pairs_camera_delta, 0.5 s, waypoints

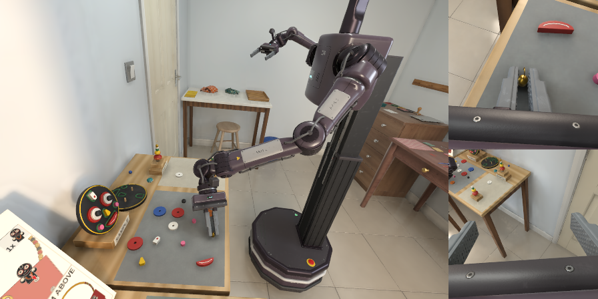R 216 -575 1265, -72 63 -29, -64 -43 63, 110. L -36 265 660, 16 93 -33, -96 6 -28, 11. Base. Camera 566, 9 -88 -47

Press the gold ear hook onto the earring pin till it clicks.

R: position x=+0 y=+0 z=+0 | L: position x=+3 y=-28 z=+12 rotation rx=-1.3 ry=+15.3 rz=+8.8 grip=-11 | base forward=+0 left=+0 turn_left=+0.0
